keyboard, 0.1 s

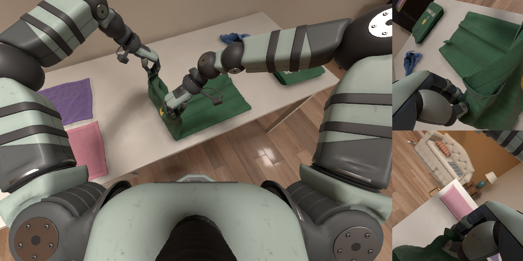R -74 434 252, -19 98 -9, -88 -21 -42, 2, tips 13 25 104, 17 40 105, 5 39 106, -10 38 102. L -183 434 451, -19 98 -9, -89 -21 -41, 0, tips 15 -38 102, 17 -51 104, 4 -49 105, -10 -47 102. Base. Head 0 66. Camera 1433, 0 91 41, 100 0 0

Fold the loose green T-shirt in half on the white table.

R> a1 x2 L> a1 B 12 -26 0.0
